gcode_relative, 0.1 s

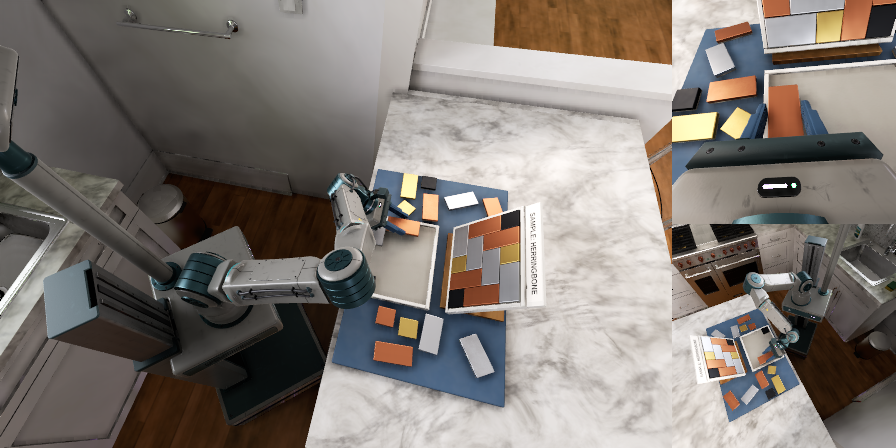R 619 -40 63, 62 -54 -58, -66 -75 0, 48. Base. Camera 242 -425 988, 19 45 -87, 89 -46 -4

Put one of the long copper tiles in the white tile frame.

G91 G1 X0.5 Y0.5 Z-2.6 A0.1 B-0.2 C0.0 S37.4
